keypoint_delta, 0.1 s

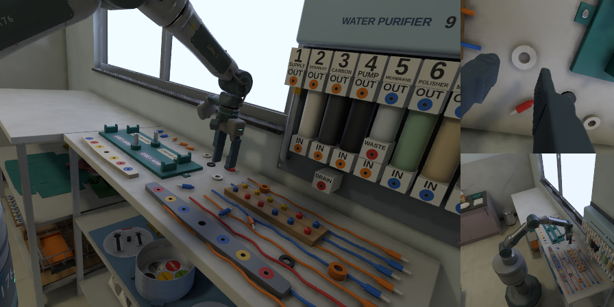R 5 297 788, -7 100 6, -71 -9 70, 44. Base. Camera 1197, 5 33 94, 99 -15 0

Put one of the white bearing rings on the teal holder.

R500508499500499500500499500
